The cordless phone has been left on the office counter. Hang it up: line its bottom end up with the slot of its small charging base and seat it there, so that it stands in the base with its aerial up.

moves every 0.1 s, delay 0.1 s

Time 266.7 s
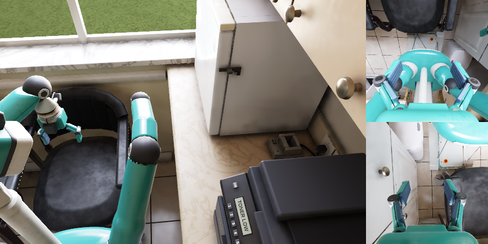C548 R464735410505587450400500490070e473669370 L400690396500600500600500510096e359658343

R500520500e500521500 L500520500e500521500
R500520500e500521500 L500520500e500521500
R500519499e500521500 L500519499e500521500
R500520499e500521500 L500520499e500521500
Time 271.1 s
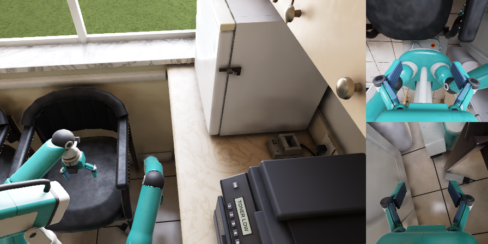C548 R460855420500581442402511516085e471762399 L400744396500600500600500510096e359714344

R486546503502509505500
R485545503503511506500
R484545503503513508500
R483543504504515509500
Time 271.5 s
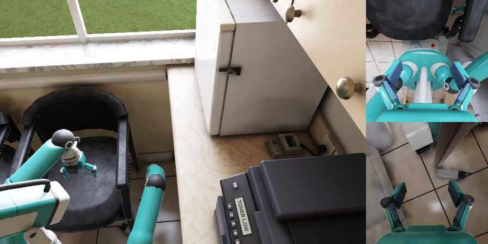C548 R453876422483582446405502532085e472777403 L400744396500600500600500510096e359714344

R482542504505517509500
R481538505505518509500
R482534505505519508500
R483530505505520507500
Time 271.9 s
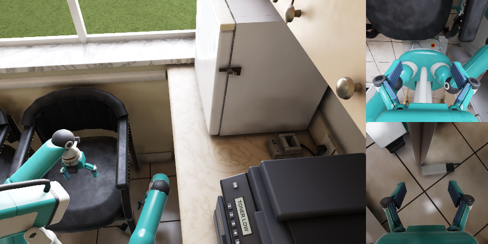C548 R445893424460582458418488556085e476789404 L400744396500600500600500510096e359714344

R484527505504521506500
R485524504502522504500
R485522501501522502500
R485520500499521501500
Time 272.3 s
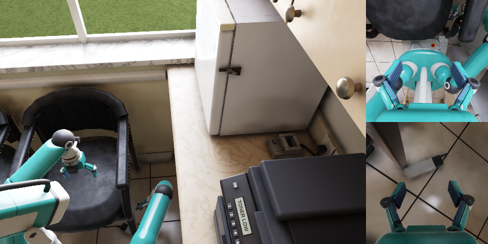C548 R438905425445580476440482578085e479797403 L400744396500600500600500510096e359714344

R486519499498521501500
R486518497497521501500
R486517495495521500500
R487515495494521499500
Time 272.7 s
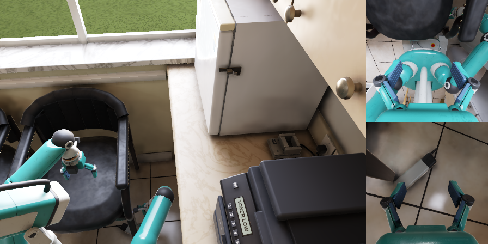C548 R432913424439579489464485592085e480801402 L400744396500600500600500510096e359714344

R487514494494520499500
R489512493494517500500
R490510494494514500500
R493507496495511500500
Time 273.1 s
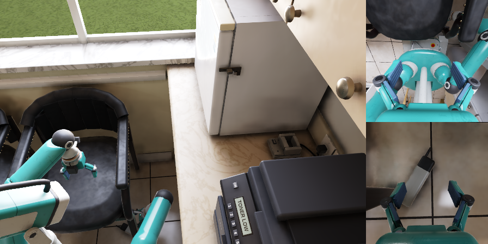C548 R427920422438579499494496600085e478807402 L400744396500600500600500510096e359714344

R494504497496507500500
R497502498498504500500
hold
hold
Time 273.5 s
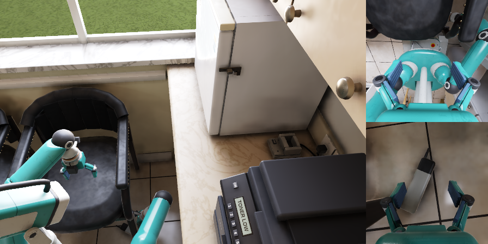C548 R425921421438579500501500600085e478808402 L400744396500600500600500510096e359714344

hold
hold
R495502499
R490507498500500501500
R485512497
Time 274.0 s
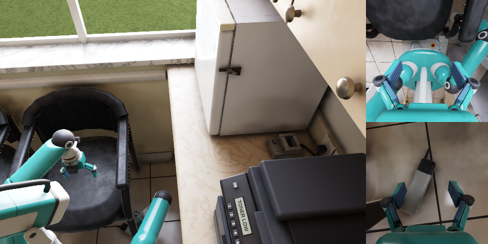C548 R424922420438578500501500600085e477808402 L400744396500600500600500510096e359714344

R482515497500501502500
R481519497
R484522497501501502500
R488520497501501501500
